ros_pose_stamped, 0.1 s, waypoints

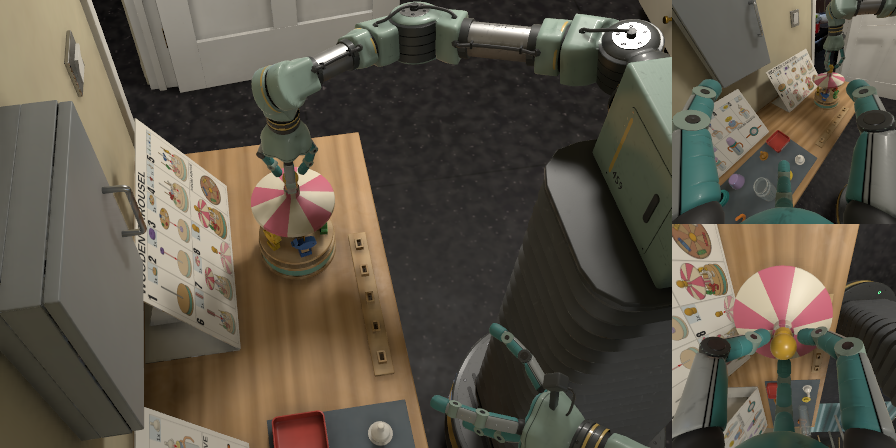R 607 -302 256, -1 0 -100, -84 55 1, 37, tips 0 -26 146, 23 13 146, -23 13 147. L 424 251 451, 67 -70 -25, -61 -71 34, 142, tips 0 82 147, 71 -41 147, -71 -41 147. Base. Camera 649 609 1406, -8 -56 -82, -99 17 -2
right_pose: {position: {x: 0.6068, y: -0.3016, z: 0.2559}, orientation: {x: 0.475, y: -0.880, z: -0.004, w: 0.003}}
right_gripper: {position: 0.0366}
right_thumb: {thumb_x: 0.0000, thumb_y: -0.0264, thumb_z: 0.1461}
right_index: {index_x: 0.0228, index_y: 0.0130, index_z: 0.1462}
right_middle: {middle_x: -0.0227, middle_y: 0.0133, middle_z: 0.1465}
left_pose: {position: {x: 0.4240, y: 0.2505, z: 0.4512}, orientation: {x: 0.770, y: -0.174, z: 0.513, w: 0.337}}
left_gripper: {position: 0.1421}
left_thumb: {thumb_x: 0.0000, thumb_y: 0.0820, thumb_z: 0.1466}
left_index: {index_x: 0.0711, index_y: -0.0410, index_z: 0.1465}
left_middle: {middle_x: -0.0711, middle_y: -0.0410, middle_z: 0.1465}
base: {forward: 0.0000, left: 0.0000, turn_left: 0.000}

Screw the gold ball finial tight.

right_pose: {position: {x: 0.6070, y: -0.3014, z: 0.2560}, orientation: {x: 0.787, y: -0.617, z: 0.000, w: 0.001}}
right_gripper: {position: 0.0365}
right_thumb: {thumb_x: 0.0000, thumb_y: -0.0256, thumb_z: 0.1460}
right_index: {index_x: 0.0222, index_y: 0.0124, index_z: 0.1461}
right_middle: {middle_x: -0.0225, middle_y: 0.0133, middle_z: 0.1466}
left_pose: {position: {x: 0.4242, y: 0.2500, z: 0.4512}, orientation: {x: 0.770, y: -0.174, z: 0.513, w: 0.337}}
base: {forward: 0.0001, left: -0.0002, turn_left: 0.000}
